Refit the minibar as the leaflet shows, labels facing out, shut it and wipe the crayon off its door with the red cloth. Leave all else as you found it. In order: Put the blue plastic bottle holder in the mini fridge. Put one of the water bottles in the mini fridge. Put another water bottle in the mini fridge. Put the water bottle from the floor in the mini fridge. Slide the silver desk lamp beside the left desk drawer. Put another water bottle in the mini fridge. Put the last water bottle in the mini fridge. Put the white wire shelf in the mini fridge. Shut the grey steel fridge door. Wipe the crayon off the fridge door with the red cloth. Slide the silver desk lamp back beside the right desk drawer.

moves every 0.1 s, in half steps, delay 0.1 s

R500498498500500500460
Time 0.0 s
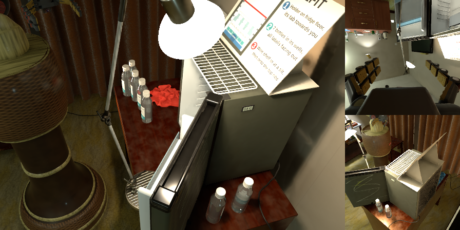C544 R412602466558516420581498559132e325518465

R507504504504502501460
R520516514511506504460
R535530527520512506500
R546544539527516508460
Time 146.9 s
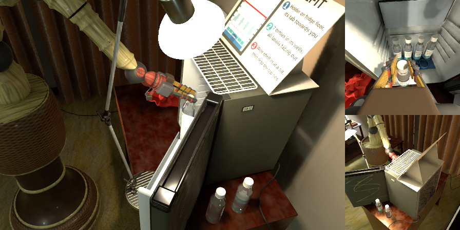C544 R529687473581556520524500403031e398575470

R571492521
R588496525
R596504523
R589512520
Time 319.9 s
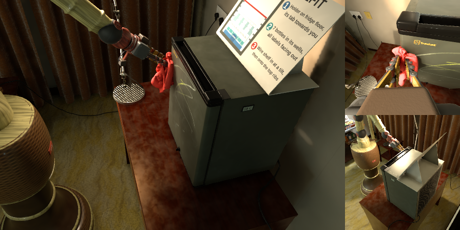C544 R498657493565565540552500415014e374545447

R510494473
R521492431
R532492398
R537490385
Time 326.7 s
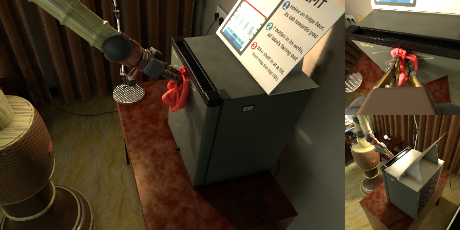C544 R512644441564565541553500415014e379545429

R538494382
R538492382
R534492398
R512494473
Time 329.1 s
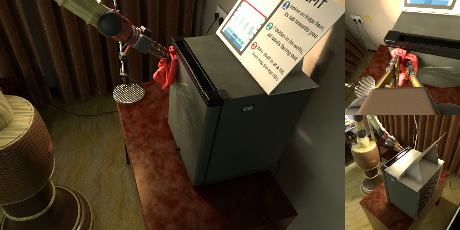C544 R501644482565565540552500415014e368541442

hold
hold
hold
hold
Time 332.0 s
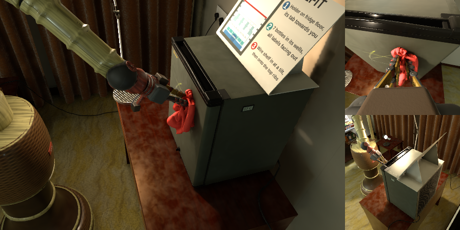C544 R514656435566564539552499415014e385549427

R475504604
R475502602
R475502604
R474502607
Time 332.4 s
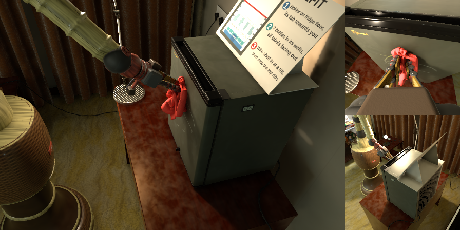C544 R509657455566564539552500415014e381547434

R474502609
R474500609
R474500607
R473502605
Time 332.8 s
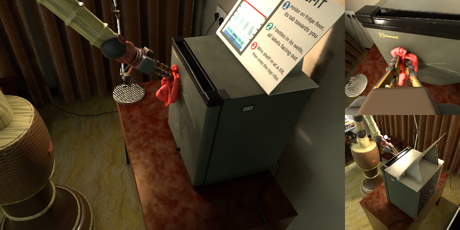C544 R503658476566564539552499415014e377546442

R478502591
R498502519
R520500438
R535502387
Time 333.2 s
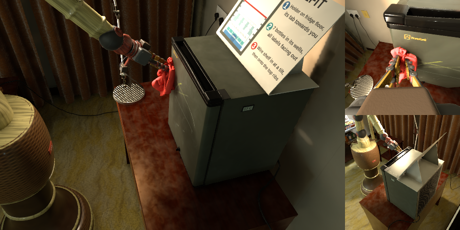C544 R500659485566564539552499415014e375547445

R539504376
R539502378
R536500383
R536500383
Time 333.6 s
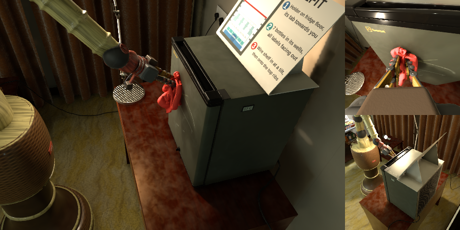C544 R507661461565564541553500415014e381548437

R538502382
R538502380
R538502380
R538500382
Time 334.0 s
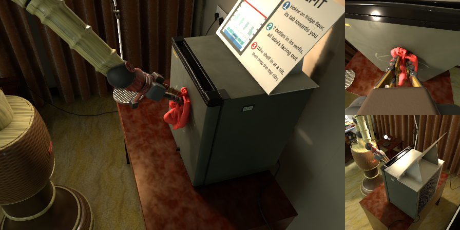C544 R513662437565564541553500415014e388551427

R536502397
R514502470
R489504552
R475504606
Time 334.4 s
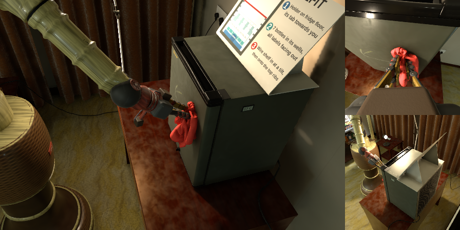C544 R517664425565564541553500415014e392554421

R470502620
R473504615
R474504609
R474506609
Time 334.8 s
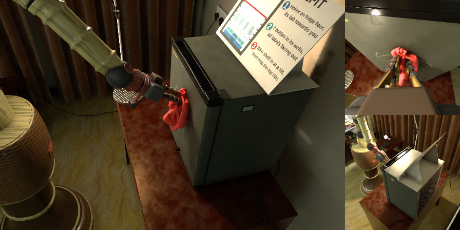C544 R511666448566564539552499414014e387551431

R473504611
R473504613
R473504613
R473504611
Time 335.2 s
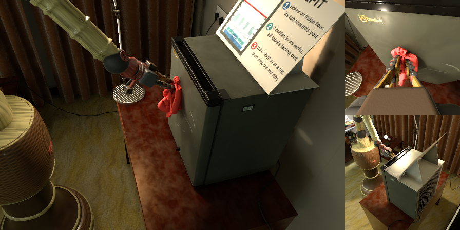C544 R505667467566564539552499415014e384550438

R475504602
R485500567
R495496530
R501494506502498500500
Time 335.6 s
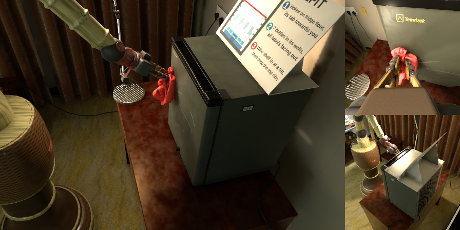C544 R501669484566564539552499414014e381550445

R504496499
hold
hold
R511496475
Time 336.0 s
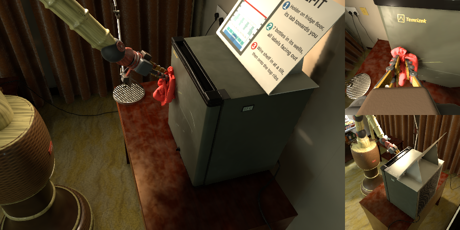C544 R501669484565564540553500415014e381550445

R523500433
R532502400
R535502387
R536500389
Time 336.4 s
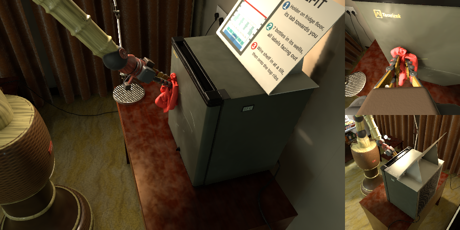C544 R505670468565564541553501415014e385551438

R534500391
R535500393
R536500391
R536502391
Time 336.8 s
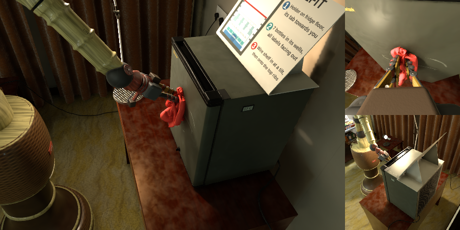C544 R511671446564565541553501415014e391554429

R536502391
R536500391
R537500393
R537500393
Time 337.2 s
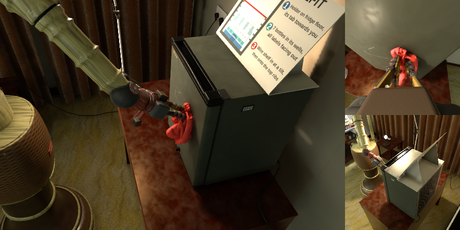C544 R517673424564565541553501415014e397558419

R535502393
R520502444
R498502525
R480502591
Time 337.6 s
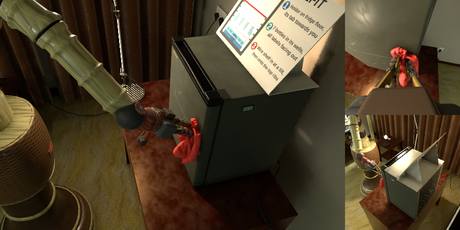C544 R520674412565564541553501415014e399561414

R474500617
R474502617
R474504611
R475504606
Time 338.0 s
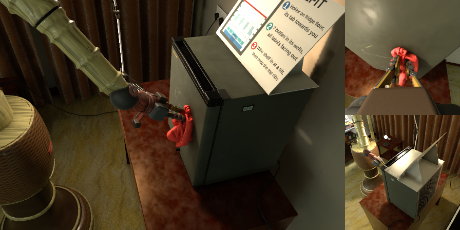C544 R515675432565565540552500415014e396558422

R474504609
R474502611
R473502613
R473502611
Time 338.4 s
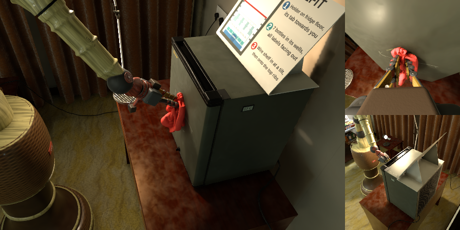C544 R509677453565565540552500415014e392555431

R473504611
R474504609
R474502609
R488500556
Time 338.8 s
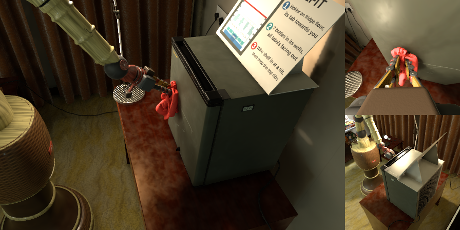C544 R503678475565565540552500415014e389555441

R511502477
R529502413
R536502389
R537502387
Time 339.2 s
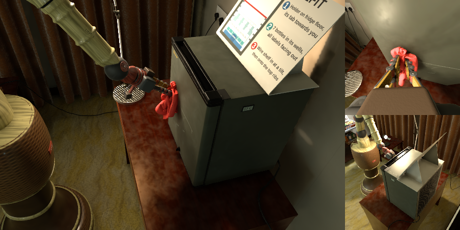C544 R505680469565564541553500415014e390555441

R536500391
R535500393
R535500393
R536502391
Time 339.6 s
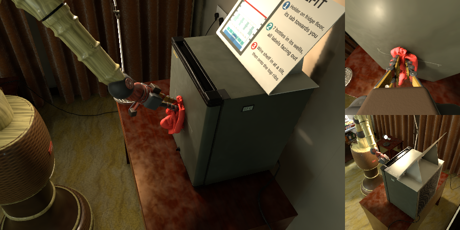C544 R511681447565564541553501415014e395558430

R536502391
R536502391
R536502391
R537502393
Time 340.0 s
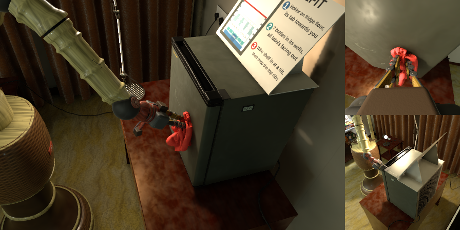C544 R516683425564565541553501415014e401562420

R535500395
R520500446
R498500527
R481502593
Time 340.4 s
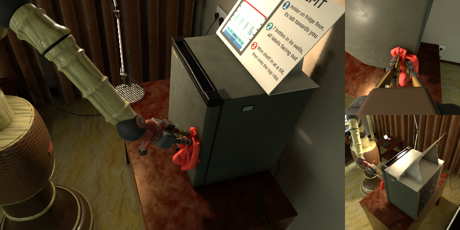C544 R520685411565564541553501415014e404566411

R474502617
R474502617
R474504611
R474504609
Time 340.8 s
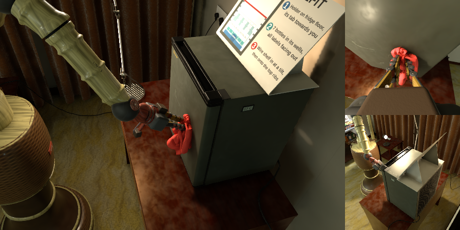C544 R515686431565565540552500415014e402563420

R474504611
R473502613
R473502613
R473502613
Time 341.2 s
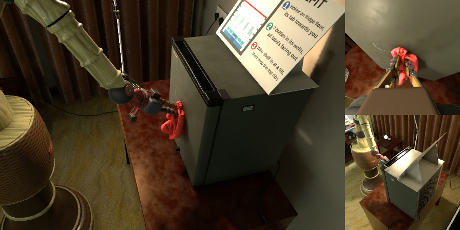C544 R509687455565564540552500415014e398560433

R473502613
R473502611
R474502611
R481500585
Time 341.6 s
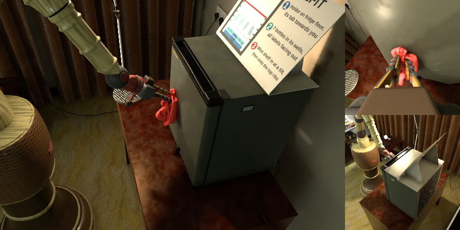C544 R503689477565564540552500415014e394560444

R492496545
hold
hold
hold
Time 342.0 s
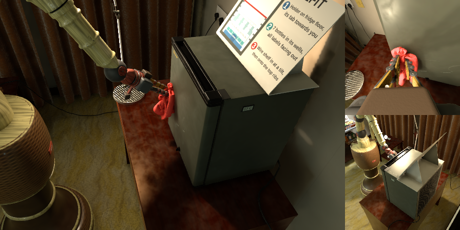C544 R501689483565564540552500415014e393560446

R515496459
R528498419
R536500391
R536500389
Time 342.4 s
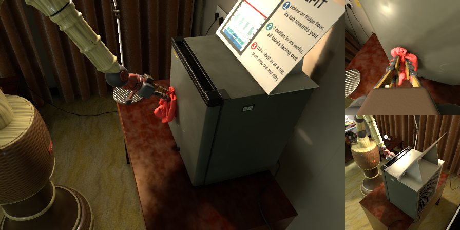C544 R504690470565564541553500415014e397561440

R536500391
R535498393
R535498393
R535498395
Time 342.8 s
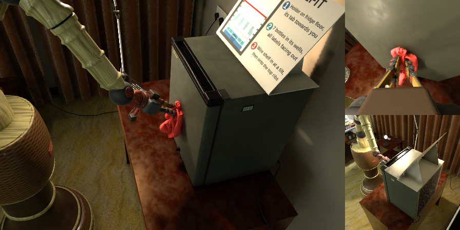C544 R510691448565564541553501415014e401563429

R537500393
R537500393
R537500393
R535498395
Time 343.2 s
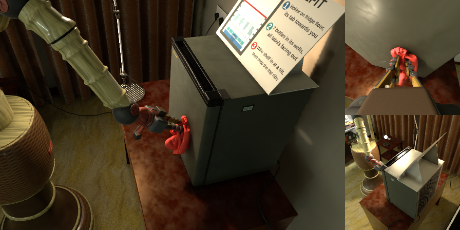C544 R516692427564564541553501415014e406567418

R535498395
R532498408
R513500476
R492500555
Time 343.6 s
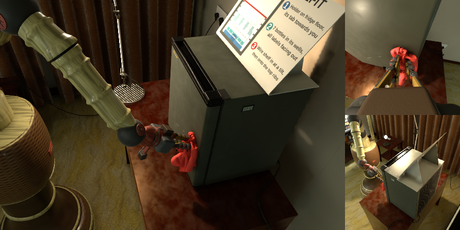C544 R521693410564564542553501416014e408572409

R477500606
R474498619
R473500613
R476502608
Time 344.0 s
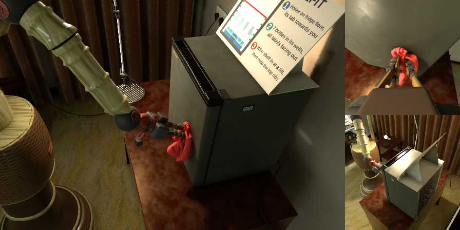C544 R516694429565565539552500415014e406568418

R476504608
R474502609
R474500611
R475500613
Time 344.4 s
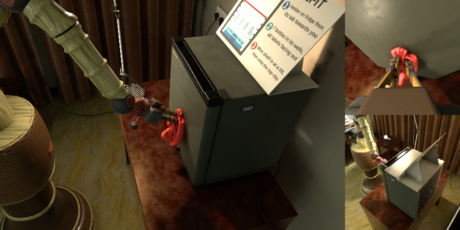C544 R509696452565564540552500415014e403565431

R475500613
R474500611
R474500609
R479500595
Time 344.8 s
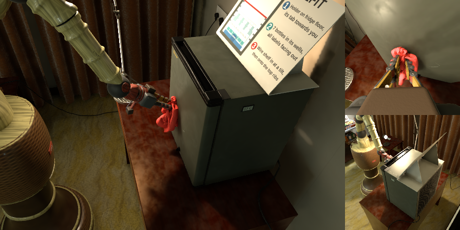C544 R504697474565564540552500415014e399565443

R498502525
R520502446
R535502395
R540502382
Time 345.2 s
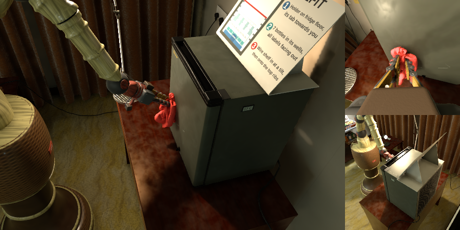C544 R505698470565564541553500415014e402566440

R539500384500502498500
R536500389
R536500389
R538502389
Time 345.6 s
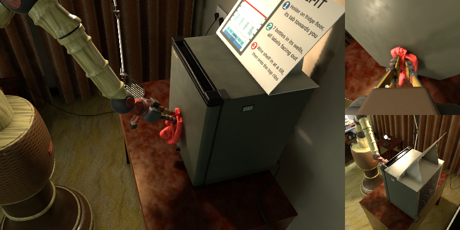C544 R511700447565565541553500415014e406569428

R539502386
R537502387
R538502389
R535502402
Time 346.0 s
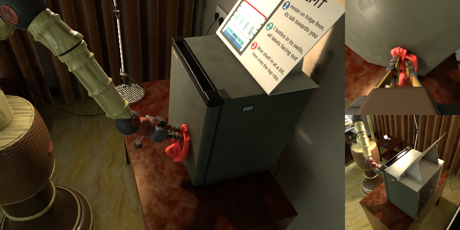C544 R517702424564565541553501415014e410573415

R516504470
R494504545
R479506595
R475506606
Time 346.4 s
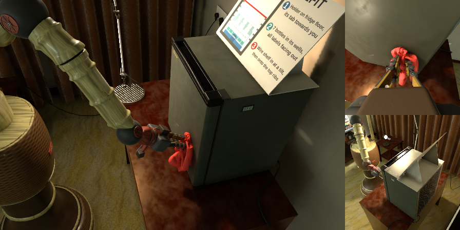C544 R516704426565565540552500415014e411574417

R478508602
R480508597
R478508598
R482508588
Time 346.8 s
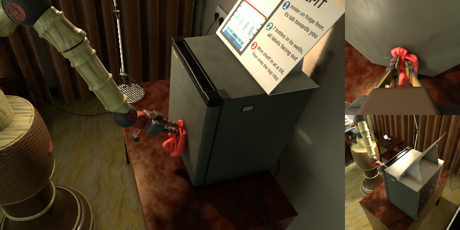C544 R512706443565565539552500414014e410573424

R498510527
R517510457
R531510411
R534512400
